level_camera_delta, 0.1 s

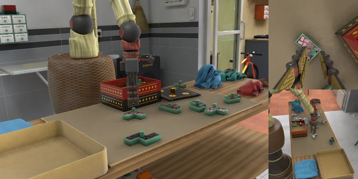R -19 314 1098, 0 100 1, -4 -1 100, 27. Base. Camera 398, -1 24 97, 100 4 0

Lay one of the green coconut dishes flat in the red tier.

R501514501
